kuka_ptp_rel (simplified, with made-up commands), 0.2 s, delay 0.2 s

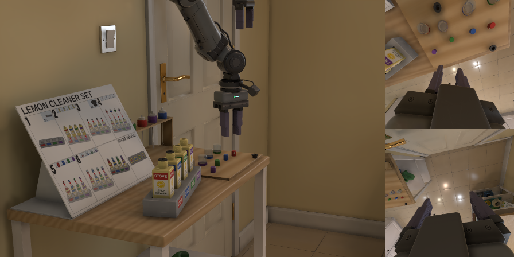R joints -38 111 22 127 -66 3 138, 349 -394 410, 0 0 -100, 0 -100 0, 94. L joints 42 54 -111 118 -39 -50 104, 159 229 126, 0 0 -100, -52 -85 0, 34. Torso joints 760. Base. Camera -477 1834 505, 42 -88 -21, -90 -43 -1

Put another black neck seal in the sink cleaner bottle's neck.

L: PTP_REL {A1 -2.18, A2 -8.81, A3 0.87, A4 -5.36, A5 -3.55, A6 -1.75, A7 4.44}
